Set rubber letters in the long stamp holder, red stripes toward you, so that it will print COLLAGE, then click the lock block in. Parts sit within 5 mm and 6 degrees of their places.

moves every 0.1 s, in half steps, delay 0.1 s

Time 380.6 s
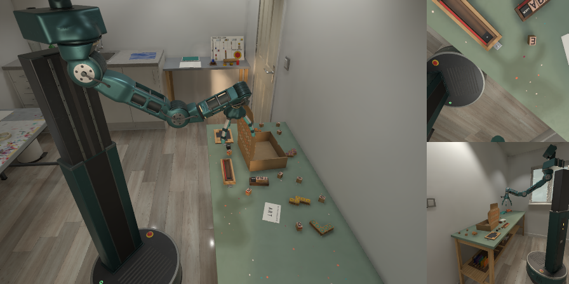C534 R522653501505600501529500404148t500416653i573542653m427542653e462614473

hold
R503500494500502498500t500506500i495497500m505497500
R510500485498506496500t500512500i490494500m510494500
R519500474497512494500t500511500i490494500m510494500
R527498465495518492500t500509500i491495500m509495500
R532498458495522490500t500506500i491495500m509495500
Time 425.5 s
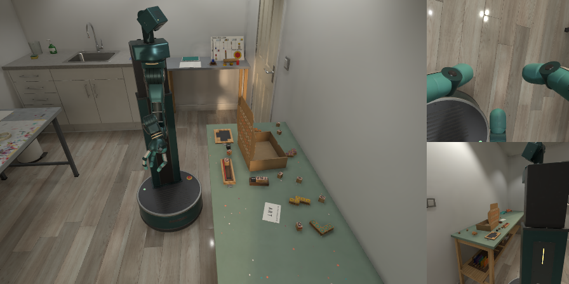C534 R417711511471588461406482529056t500463652i531518652m468518652e415704586

R502502496500500500500 B535500498
B542500497
B549500497
B554500497
B560500496
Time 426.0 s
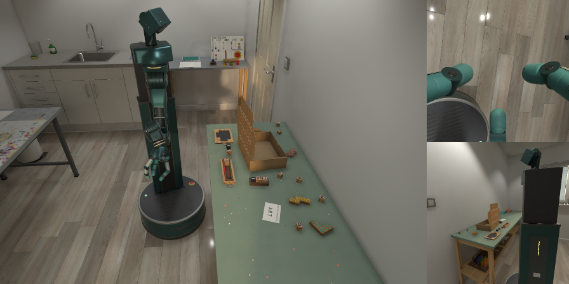C534 R423711491471587461406482530056t500463652i531518652m468518652e421704569

B565500496
B569500496
B571500496
B574500496
B576500496
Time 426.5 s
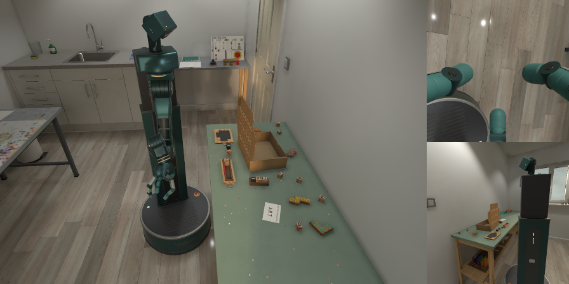C534 R433712459470588462407482531056t500463652i531518652m468518652e432704537

B576500496
B575499496
B574499496
B571500497
B568500499
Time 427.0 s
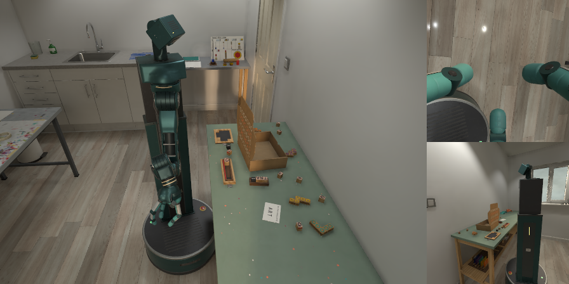C534 R444712422469588463407482532056t500463652i531518652m468518652e444704500

B563500498
B559500497
B553500497
B547500497
B540500498
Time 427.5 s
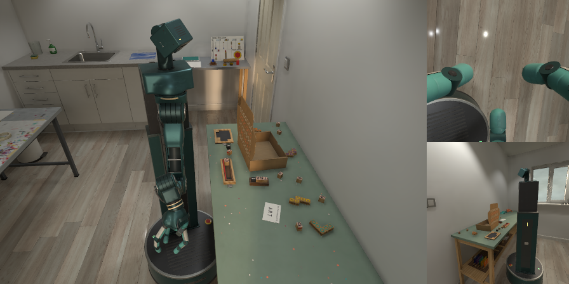C534 R452712392469588463407481533056t500463652i531518652m468518652e453704470

B533500498
B524500499
B516500499
B508500500
hold
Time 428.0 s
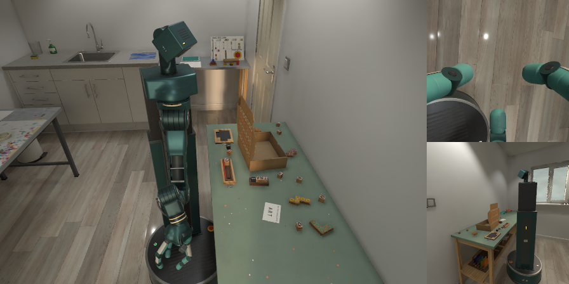C534 R456712379469588463408481534056t500463652i531518652m468518652e458704455

hold
hold
hold
hold
R513500509502498498500
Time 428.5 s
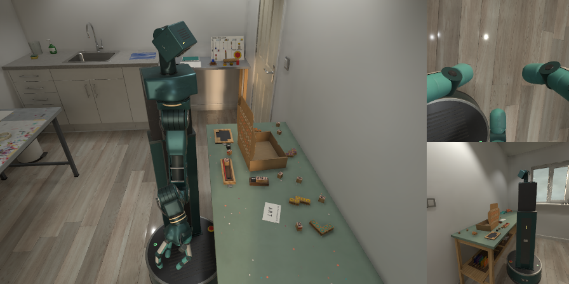C534 R456712380469588463408482534056t500463652i531518652m468518652e458704454

R528498519502494496500
R549498529503490492500
R566498537505488487500
R583498546506484483500
R592498551506482481500
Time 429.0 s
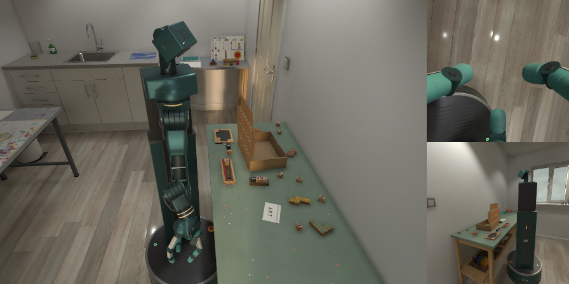C534 R467711386478590463404487526056t500463652i531518652m468518652e459704457

R596498552504480481500
R596498552504478481500
R598496554504478479500
R598496554506478479500
R596496554504478479500
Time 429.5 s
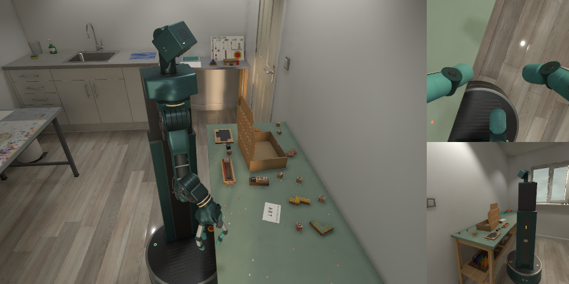C534 R493711399500593464400503508056t500463652i531518652m468518652e463706463

R596498554504476479500
R594498557504476481500
R594496557504476481500
R595496558502478484500
R595496558502478484500
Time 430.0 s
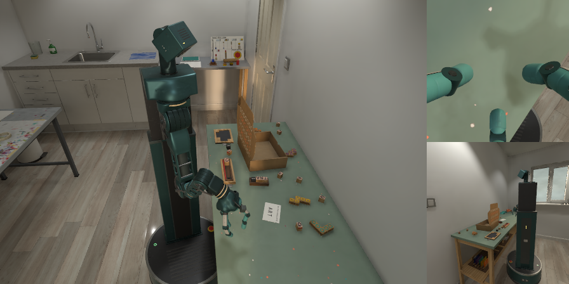C534 R518710414521593469402519488056t500463652i531518652m468518652e465707469

R595498558503476486500
R593498561505476485500
R593496561505476487500
R591496563505476489500
R591496563505476491500
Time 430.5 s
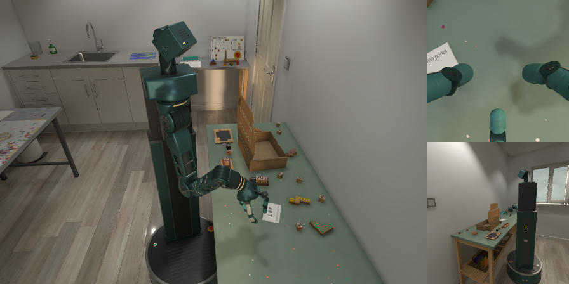C534 R543709430537590478410530469056t500463652i531518652m468518652e469706470

R591496565505476491500
R589496567507476493500
R587498567508474495500
R588498569508474497500
R586498569510474499500
